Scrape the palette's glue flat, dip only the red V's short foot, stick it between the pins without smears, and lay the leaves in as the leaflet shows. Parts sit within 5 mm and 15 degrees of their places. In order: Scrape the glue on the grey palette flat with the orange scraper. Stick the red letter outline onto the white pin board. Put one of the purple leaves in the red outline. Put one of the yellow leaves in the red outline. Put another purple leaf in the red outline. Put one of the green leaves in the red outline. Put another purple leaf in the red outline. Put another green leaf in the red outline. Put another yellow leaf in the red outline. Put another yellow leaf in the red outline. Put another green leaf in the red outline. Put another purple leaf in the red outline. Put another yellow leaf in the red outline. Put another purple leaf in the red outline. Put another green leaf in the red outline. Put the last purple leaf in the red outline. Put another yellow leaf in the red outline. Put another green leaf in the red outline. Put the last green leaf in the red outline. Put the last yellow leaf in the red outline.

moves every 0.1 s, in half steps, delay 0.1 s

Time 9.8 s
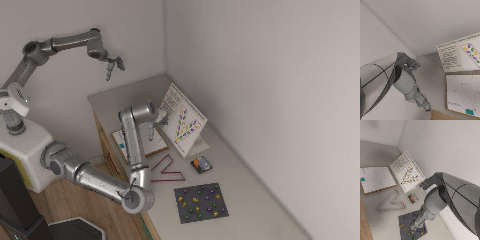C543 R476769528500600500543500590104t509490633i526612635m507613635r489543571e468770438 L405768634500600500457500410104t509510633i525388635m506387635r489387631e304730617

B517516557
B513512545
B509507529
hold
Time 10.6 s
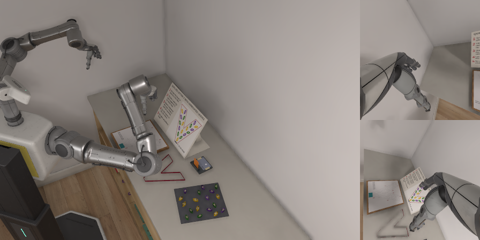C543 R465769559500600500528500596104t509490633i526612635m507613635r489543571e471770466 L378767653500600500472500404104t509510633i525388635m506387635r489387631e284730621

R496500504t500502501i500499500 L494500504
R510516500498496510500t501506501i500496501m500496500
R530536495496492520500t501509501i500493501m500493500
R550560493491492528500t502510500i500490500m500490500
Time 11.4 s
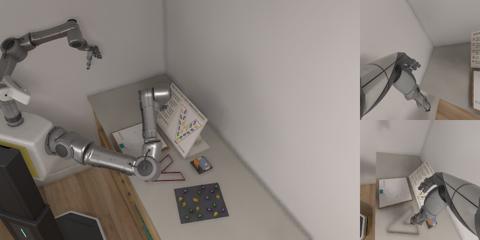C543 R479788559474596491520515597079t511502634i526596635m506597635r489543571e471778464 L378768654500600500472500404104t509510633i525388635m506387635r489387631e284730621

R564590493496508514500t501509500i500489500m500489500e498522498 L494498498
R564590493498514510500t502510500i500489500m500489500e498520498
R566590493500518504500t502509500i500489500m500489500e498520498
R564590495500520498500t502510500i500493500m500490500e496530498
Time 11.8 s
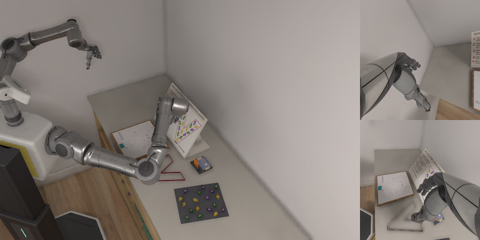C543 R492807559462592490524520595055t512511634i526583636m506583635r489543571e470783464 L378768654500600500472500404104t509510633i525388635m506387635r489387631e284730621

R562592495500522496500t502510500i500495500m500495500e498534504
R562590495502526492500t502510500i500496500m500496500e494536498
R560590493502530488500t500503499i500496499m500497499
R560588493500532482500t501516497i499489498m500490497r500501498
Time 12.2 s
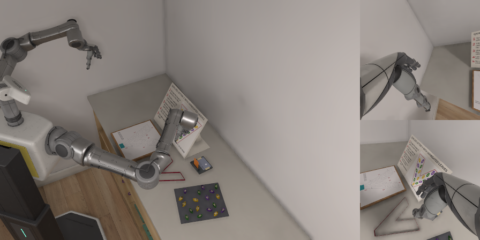C543 R506827559463593496540520590036t514523634i526576636m506575635r489543571e469790463 L378768654500600500472500404104t509510633i525388635m506387635r489387631e284730621

R558588495500536478500t500501500i500499500m501500500r501500500
R556588497498540474500t500500501i500501500m500501500
R556590497497542472500t499496502i500505501m500505502r500500501
R554588499495544468500
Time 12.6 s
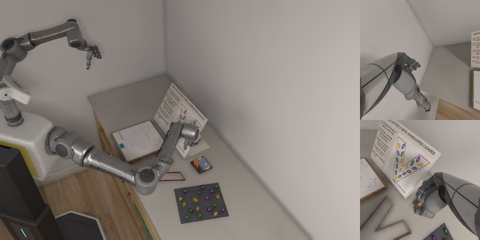C543 R520847558476597503564514575030t515527634i525573635m507573635r490543571e467798463 L378768654500600500472500404104t509510633i525388635m506387635r489387631e284730621

R548582499493542466500t500501500
R534566501493534470500
R520546502492524478500
R508522504496514488500
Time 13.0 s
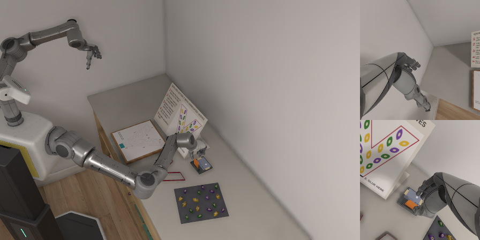C543 R530863558496600501583503555031t515527634i525574635m507575636r489544571e465810467 L378768654500600500472500404104t509510633i525388635m506387635r489387631e284730621

hold
hold
hold
R498496498
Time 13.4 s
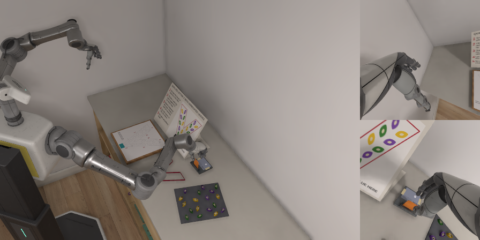C543 R531865558499600500586501552031t515527634i525574635m507575636r489544571e464811468 L378768654500600500472500404104t509510633i525388635m506387635r489387631e284730621

hold
R496496498
R496494498
R496494498
hold
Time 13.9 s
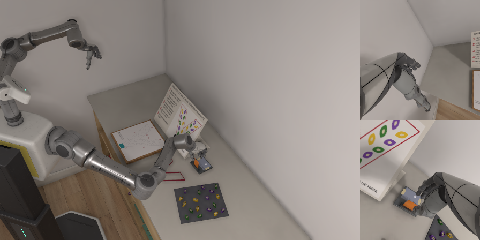C543 R531865558499600500586500552031t515527634i525574635m507575636r489544571e464811467 L378768654500600500472500404104t509510633i525388635m506387635r489387631e284730621

hold
hold
R498514502500500498500
R496532504
R496542502
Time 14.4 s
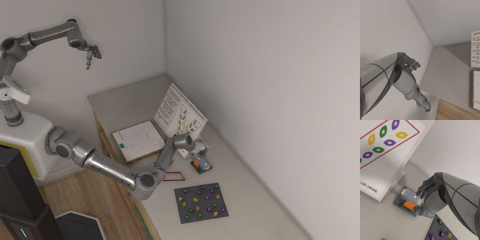C543 R531867558500600500586500552031t515527634i525574635m507575636r489544571e464813468 L378768654500600500472500404104t509510633i525388635m506387635r489387631e284730621

R496540502
R498534500
R496526498
R496518498
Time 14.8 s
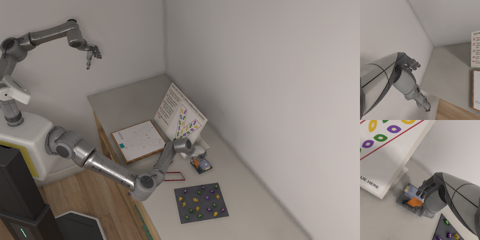C543 R531875559500600500585500552031t515527634i525574635m507575636r489544571e462818470 L378768654500600500472500404104t509510633i525388635m506387635r489387631e284730621

R498510498
hold
hold
hold
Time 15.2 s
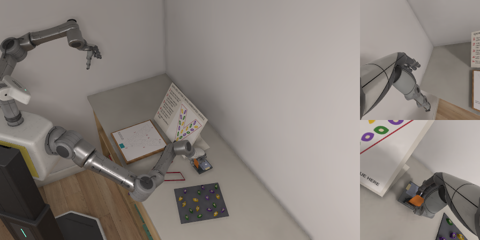C543 R531878559500600500585500552031t515527634i525574635m507575636r489544571e462819470 L378768654500600500472500404104t509510633i525388635m506387635r489387631e284730621

Rt501504500i500497500m500496500
Rt501505500i500495500m500495500
Rt501505500m500495500
Rt501504500i500495500m500494500
Rt501504500i500495500m500495500
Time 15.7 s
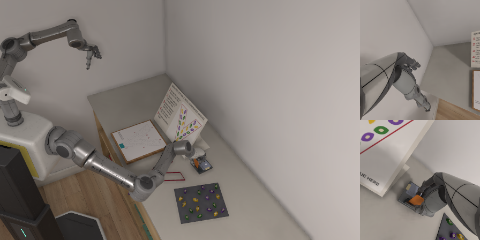C543 R531878559500600500586500552021t515532634i525570635m507569636r489544571e462819470 L378768654500600500472500404104t509510633i525388635m506387635r489387631e284730621

Rt501504500i500495500m500494500
Rt501504500i500495500m500494500
Rt501504500i500495500m500494500
Rt501504500i500495500m500494500
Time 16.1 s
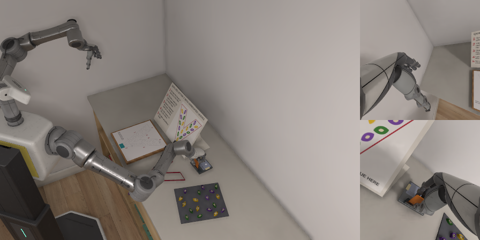C543 R531878559500600500586500552010t516537634i525564636m507562636r489544571e462819470 L378768654500600500472500404104t509510633i525388635m506387635r489387631e284730621

Rt501504500i500495500m500494500
Rt501504500i500495500
Rt501504500i500495500
R498494500t500502499i500499499m500498498
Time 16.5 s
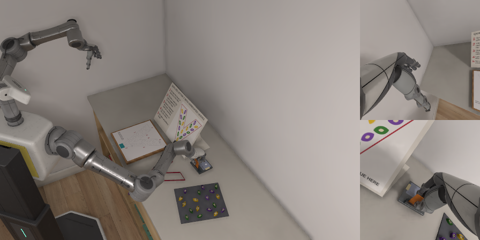C543 R531878559500600500586500552000t517541634i525558636m507556636r489544571e462819470 L378768654500600500472500404104t509510633i525388635m506387635r489387631e284730621

R498490500t501507497i499497498m500495497r500500498
R496480498t501512495i499495497m499493496r500500497
R496470498t501514495r500500497
R506472502502502496500t501512496i499495498m499493497r500500497
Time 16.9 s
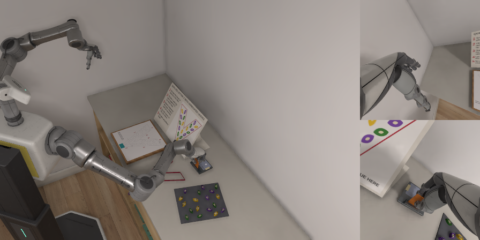C543 R531875559500600500586500552000t517542634i525556635m506556635r489544569e462817469 L378768654500600500472500404104t509510633i525388635m506387635r489387631e284730621

R520482506504504494500t501512496r500500497
R540496513506504488500t501512496r500500497
R560506521510502480500t501512496r500500497
R560512523512500476500t501512496r500501497
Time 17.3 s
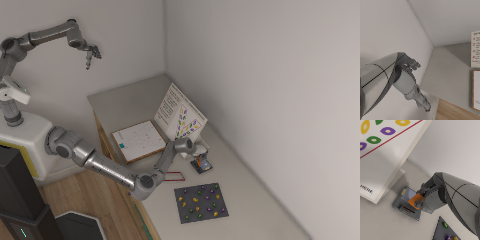C543 R537873561506600503586493550000t517542634i525557635m506555635r489544565e462820474 L378767654500600500472500404104t509510633i525388635m506387635r489387631e284730621

R544512517512496480500t500512496r500501497
R524506508508496488500t500512496r500501497
Rt500512496r500501498
R500496498502500496500t500512496r500501498
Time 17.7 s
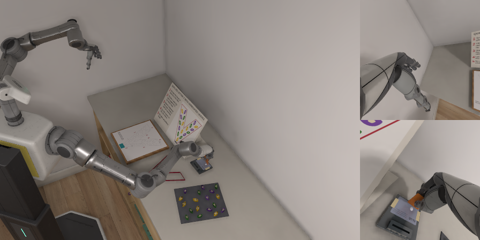C543 R546875565516598510584481551000t517542634i525557635m506555635r489545562e461824477 L378768654500600500472500404104t509510633i525388635m506387635r489387631e284730621

Rt500512496r500502499
Rt500512496
R498502502500496494500t500512496
R496510504500488484500t500512496
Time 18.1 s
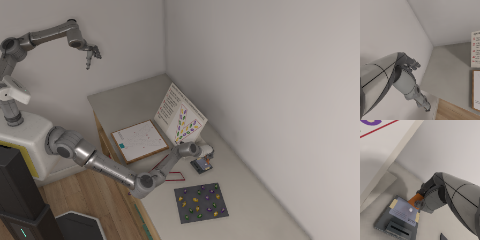C543 R546875565518598511584479551000t517542634i525557635m506555635r489547560e460825477 L378768654500600500472500404104t509510633i525388635m506387635r489387631e284730621

R494514504500486482500t500512496
R492512500t500512496
R490508496t500512496
R484502490t500512496
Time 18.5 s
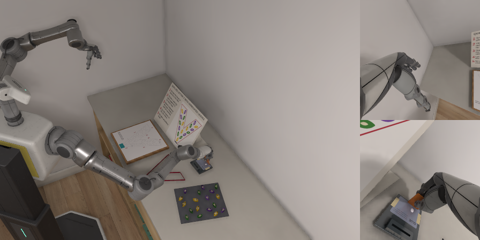C543 R546878566526596512578472556000t517542634i525557635m506555635r489547560e458828476 L378768654500600500472500404104t509510633i525388635m506387635r489387631e284730621

R478500486t500512496
R476500486t500512496
R476500488t500512495
R476498488t500512495
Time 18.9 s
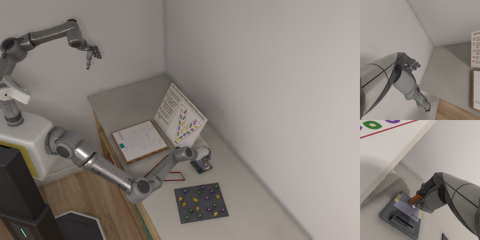C543 R542879563526596513578472556000t517542634i525557635m506555635r489547560e456829472 L378768654500600500472500404104t509510633i525388635m506387635r489387631e284730621

R476498486t500513495m500495497
R476498486500498500500t499513496
R476500488t499512496
R478498488t499512496
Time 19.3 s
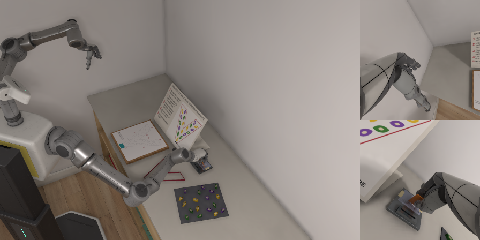C543 R538879561526596513577471557000t517542634i525557635m507555635r489547560e453830467 L378768654500600500472500404104t509510633i525388635m506387635r489387631e284730621

R482496490t499512495
R488492494t499512495
R494486498t499512495
R498478498t499512496
